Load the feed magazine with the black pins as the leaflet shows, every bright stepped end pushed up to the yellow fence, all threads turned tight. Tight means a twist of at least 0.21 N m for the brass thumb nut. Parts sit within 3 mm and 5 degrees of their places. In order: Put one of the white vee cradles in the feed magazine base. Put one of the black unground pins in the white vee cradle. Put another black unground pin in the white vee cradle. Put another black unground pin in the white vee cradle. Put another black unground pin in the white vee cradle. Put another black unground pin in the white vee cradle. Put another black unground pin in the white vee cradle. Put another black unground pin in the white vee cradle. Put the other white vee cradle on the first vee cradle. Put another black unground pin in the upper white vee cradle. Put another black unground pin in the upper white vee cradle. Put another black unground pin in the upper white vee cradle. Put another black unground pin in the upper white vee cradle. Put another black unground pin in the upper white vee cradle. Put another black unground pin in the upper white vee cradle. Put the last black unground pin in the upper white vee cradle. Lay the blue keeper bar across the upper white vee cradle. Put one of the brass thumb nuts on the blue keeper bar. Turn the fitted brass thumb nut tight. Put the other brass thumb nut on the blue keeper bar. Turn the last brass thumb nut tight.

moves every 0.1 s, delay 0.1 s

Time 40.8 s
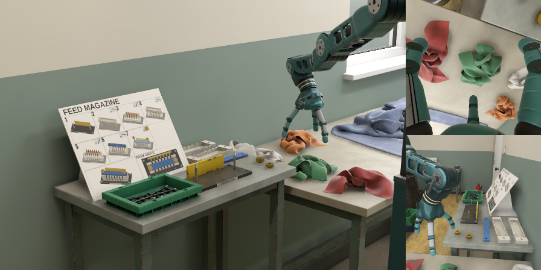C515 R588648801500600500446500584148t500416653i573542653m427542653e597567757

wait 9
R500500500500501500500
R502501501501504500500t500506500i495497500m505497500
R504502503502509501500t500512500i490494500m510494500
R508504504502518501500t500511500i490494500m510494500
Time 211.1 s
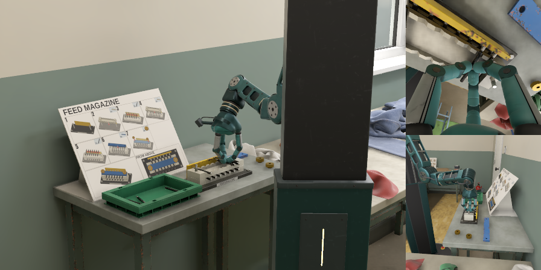C515 R514660764500600500568500573003t500488651i508504650m492505650e557606718

R500500500501500500500t500502499
R500500500502500501500t500499501i502501501m498501501
R500499500502500502500t500496501i506503502m495503502
R500497500502500502500t500495501i507504502m494504502
R499494498503500502500t500496501i505503502
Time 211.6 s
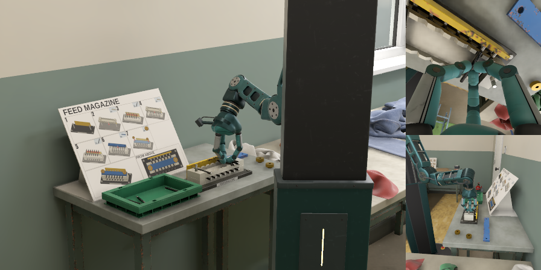C515 R514660764499600502568500573007t500487652i509505651m490506651e557607717

R498489496504500503500
R492483491504501503500
R485479484502502503500
R476481475499503501500
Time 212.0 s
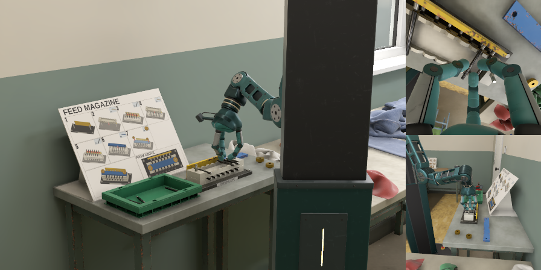C515 R513655763495600507568498573017t500483652i514508653m486508652e558608714

R468486468496504499500
R463493463495505498500
R460499462495506498500
R460503460496507498500
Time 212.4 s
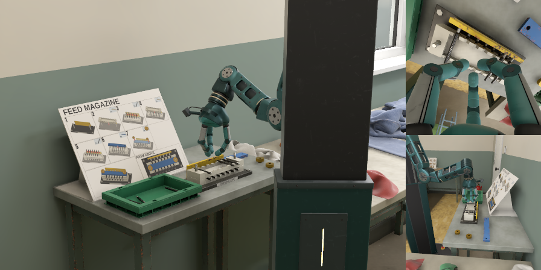C515 R501649750496600504572500569017t500483652i514508653m486508652e555609710

R460504460496507499500
R460504459497507500500
R460504460498508501500
R460504460499508501500
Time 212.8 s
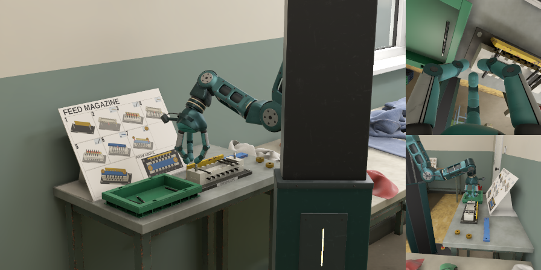C515 R484651734499600499579502562017t500483652i514508653m486508652e550608706

R460505460500507502500
R460505460500507502500
R462507462499507502500
R466509466499505501500
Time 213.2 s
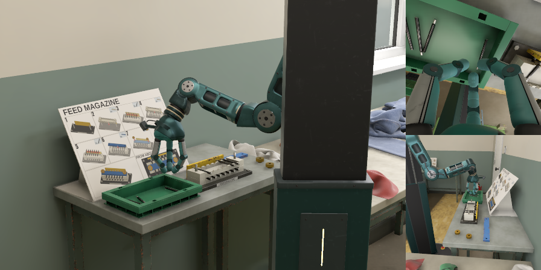C515 R468653717498600498585503553017t500483652i514508653m486508652e544607701

R470511470500503501500
R476512476500502501500
R482512482
R488510488
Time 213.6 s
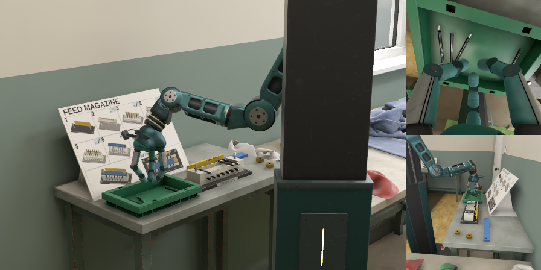C515 R455657704497600498588503548017t500483652i514508653m486508652e536605698

R493506493
R497503497
hold
R500500500
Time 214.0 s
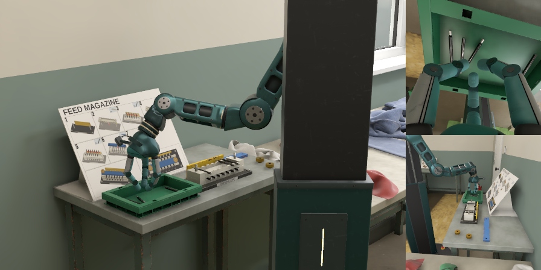C515 R452660701497600498588504548017t500483652i514508653m486508652e534604697

hold
R500500500t500502500i499499500m501499500
R500504500t500503499i495497498m504498499
R500508500t500501500i499499500m501499500
R500514500
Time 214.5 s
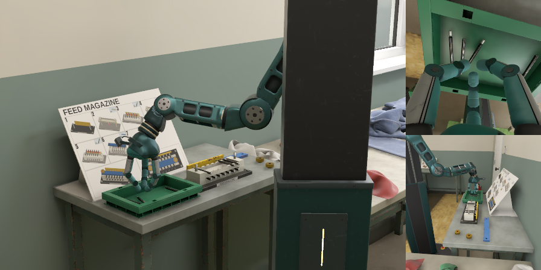C515 R452661701497600498588504548012t500485652i512507652m488507652e534604697

R500517500
R501517500
R500513500
R500510500
